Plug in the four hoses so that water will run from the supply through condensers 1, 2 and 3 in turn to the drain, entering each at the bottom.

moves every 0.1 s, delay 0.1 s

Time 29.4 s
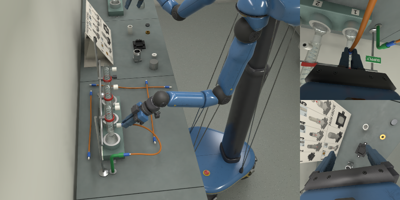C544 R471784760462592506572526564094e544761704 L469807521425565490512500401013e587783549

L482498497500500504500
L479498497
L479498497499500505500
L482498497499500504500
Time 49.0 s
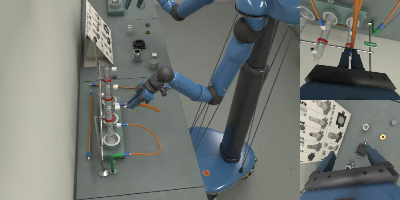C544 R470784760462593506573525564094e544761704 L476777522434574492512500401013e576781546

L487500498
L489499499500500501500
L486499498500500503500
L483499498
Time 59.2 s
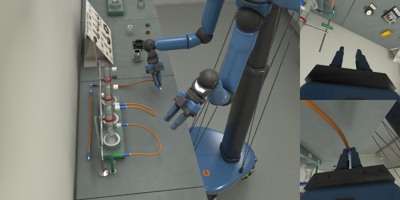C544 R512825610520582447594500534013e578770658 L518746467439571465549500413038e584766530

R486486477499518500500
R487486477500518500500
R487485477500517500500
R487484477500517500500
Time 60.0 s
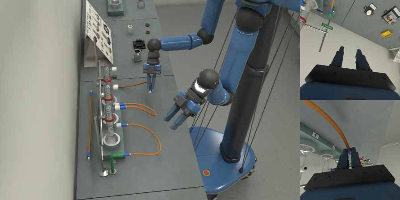C544 R501812590491582444599500484013e579770657 L518746467439571465549500413038e584766530

R490482479500517500500
R490480479500518500500
R491480479500518500500
R492480480500517500500
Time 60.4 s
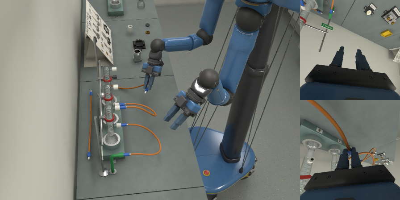C544 R496804581476582448590500457013e577770654 L518746467439571465549500413038e584766530

R492479480499517500500
R492479481499518500500
R492479481500518500500
R492479482500517500500
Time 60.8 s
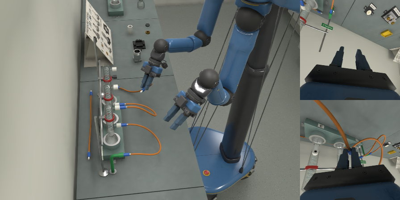C544 R492794571461582457573499432013e571768646 L518746467439571465549500413038e584766530

R491480482500517500500
R490481483500518500500
R490482484500518500500
R489484485500517500500
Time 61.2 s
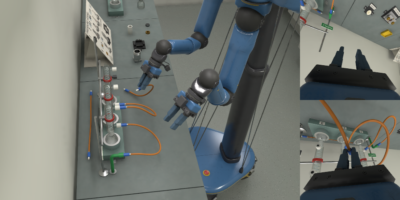C544 R488785563451582469552499415013e566764635 L518746467439571465549500413038e584766530

R487484486500517501500
R485486488500518501500
R484488490500517500500
R485492492500514500500
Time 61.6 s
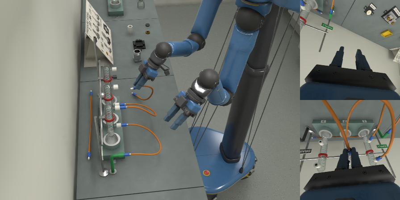C544 R482779557444581482530500405013e561760627 L518746467439571465549500413038e584766530

R487495496500510501500
R491497499500506501500
R495499500500504500500
hold
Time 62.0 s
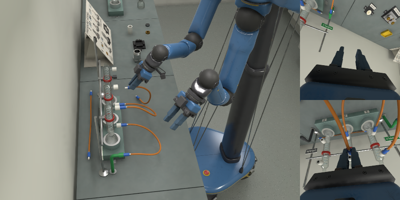C544 R477777555442581492514500401013e557755620 L518746467439571466549500413038e584766530

hold
R500500500
hold
hold
hold
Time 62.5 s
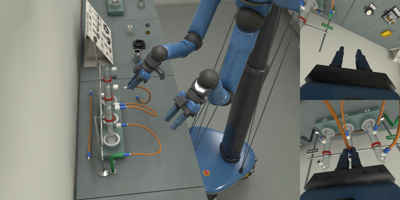C544 R476777555442581493513500401013e556755620 L518746467439571466549500413038e584766530

R492499503500500498500
R485500505500501497500
R484500503
R485500500
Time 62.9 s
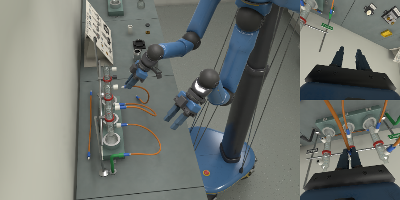C544 R471777556444582493512500401013e553753619 L518746467439571465549500413038e584766529

R487500499
R488499498500499502500
R488498498
R485498498499500503500
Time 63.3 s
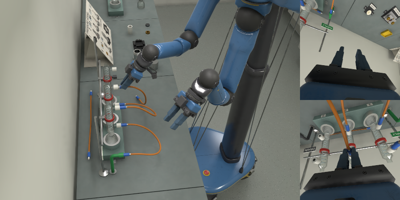C544 R467777556444582493512500401013e550750618 L519746467438571465549500413038e584766530

R482499497
R480499497499500504500
R481499497
R486499498
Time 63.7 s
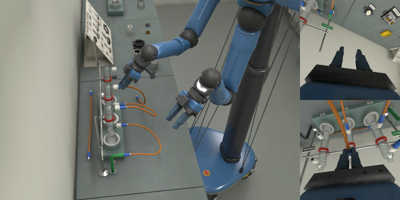C544 R465777555444582493512500401013e548749617 L520745467438571465549500413038e584766530

R494499499499500502500
R503498500499500500500
R505499500499500499500
hold
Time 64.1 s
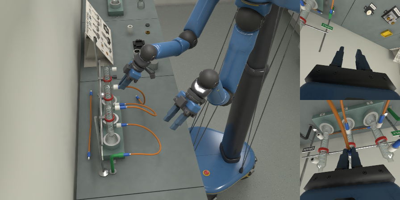C544 R465777555444583493512500401013e549750617 L517746467439571466549500413038e584766529

R503499501500500500500
hold
R503499500500500500525
hold
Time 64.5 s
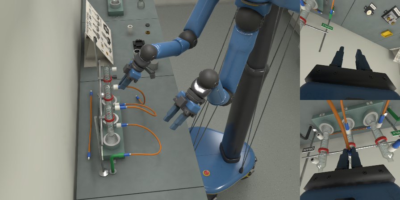C544 R465777555444582493512499401013e549750617 L518746467439571466549500413038e584766529

hold
hold
hold
hold
